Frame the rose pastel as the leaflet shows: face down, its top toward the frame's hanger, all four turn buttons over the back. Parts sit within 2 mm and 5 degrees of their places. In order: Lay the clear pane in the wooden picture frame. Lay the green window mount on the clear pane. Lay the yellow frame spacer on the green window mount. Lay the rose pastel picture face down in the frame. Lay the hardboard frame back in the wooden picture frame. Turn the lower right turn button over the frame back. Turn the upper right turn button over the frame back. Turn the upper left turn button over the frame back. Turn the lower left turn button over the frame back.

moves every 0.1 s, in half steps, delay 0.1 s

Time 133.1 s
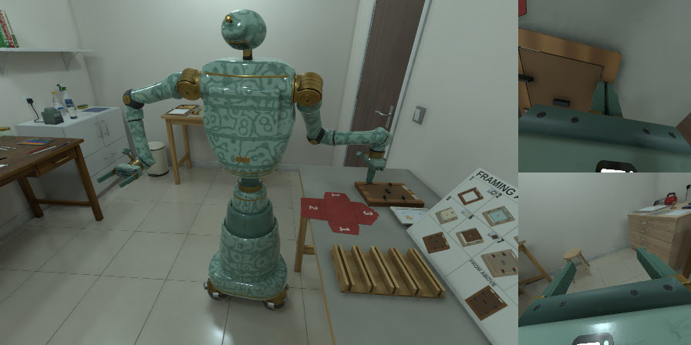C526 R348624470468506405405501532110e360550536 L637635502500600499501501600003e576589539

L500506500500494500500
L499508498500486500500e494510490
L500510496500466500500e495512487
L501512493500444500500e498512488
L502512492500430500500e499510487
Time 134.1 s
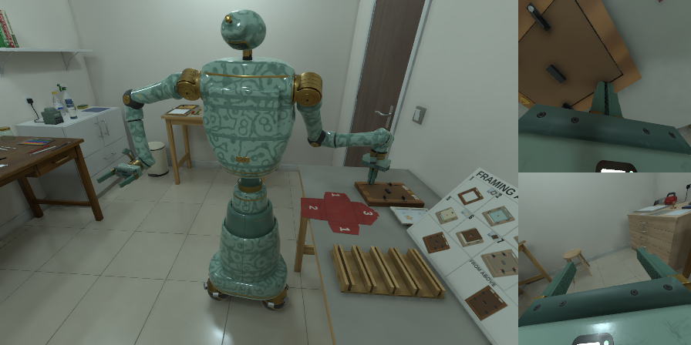C526 R347624470468506405405501532110e360550536 L638635499500600500429500570003e577592535

L511510496500418500500e502510483
L511510499500422500500e503508485
L509510500500436500500e500506488
L507510501500456500500e500506491
L503510501500476500500e498506492
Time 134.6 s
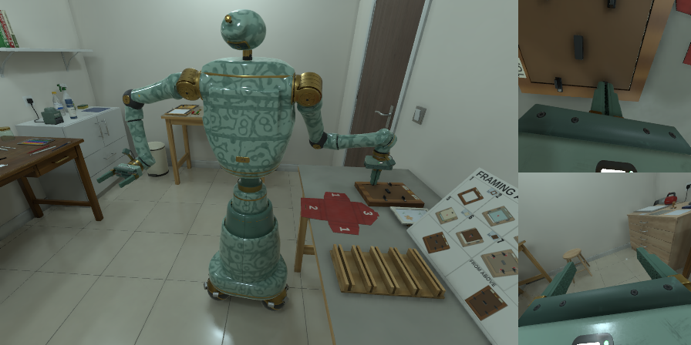C526 R347624470468506405405501532110e360550536 L641635498500600499400500506003e579593532

hold
hold
hold
L502500499500500500500
hold
hold
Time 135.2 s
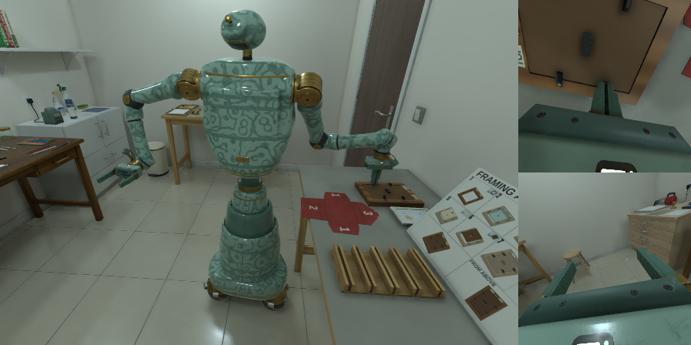C526 R348624470468506405405501532110e360550536 L641635498500600499400500500003e579593532

hold
L500500500500500500515
hold
hold
hold
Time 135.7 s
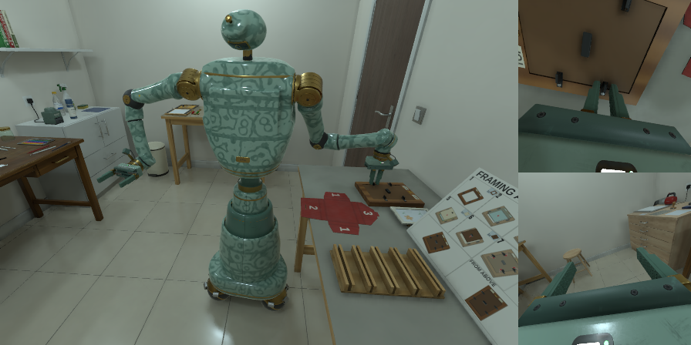C526 R348624470468506405405501532110e360550536 L641635498500600499400500501018e579593532

hold
L501498502500498500500
L499496503500496500505
L500480500501498497500
L500458500501500493515
L504436500500500484500e504484523
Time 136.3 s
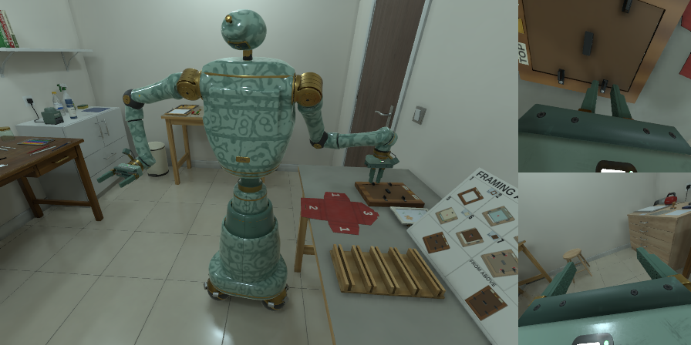C526 R348624470468506405405501532110e360550536 L641632498502600500400502499037e579592533

L507418501501500477515e500482525
L507410501500500472500e500480528
L507410501501500469507e502478529
L506424499501500474500e504480523
L506444499501500481500e504484516
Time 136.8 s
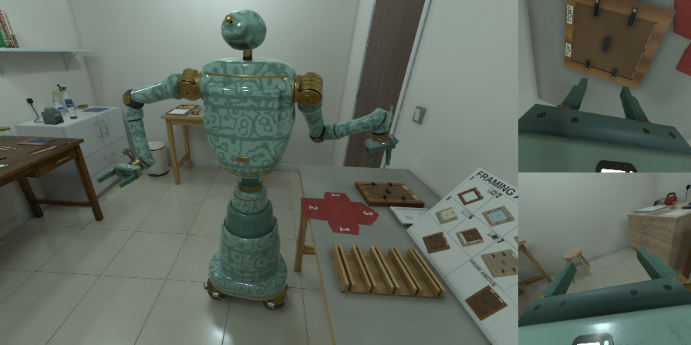C526 R348624470468506405405501532110e360550536 L643608498527596501404527499060e580586541

L504468500500500488500
hold
L500498500
hold
hold
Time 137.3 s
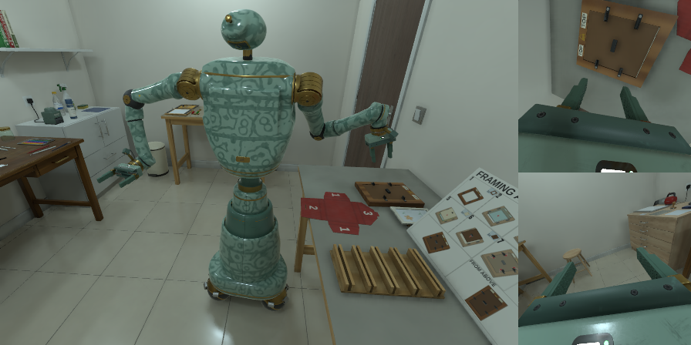C526 R348624470468506405405501532110e360550536 L644603498532595501405532499060e580585542

hold
hold
hold
hold
hold
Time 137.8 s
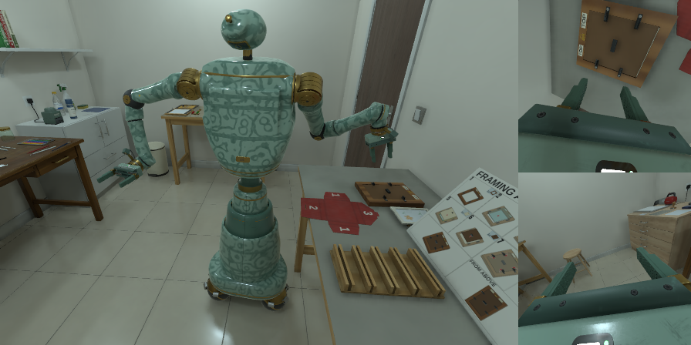C526 R348624470468506405405501532110e360550536 L644603498532595501405532499060e580585542

done
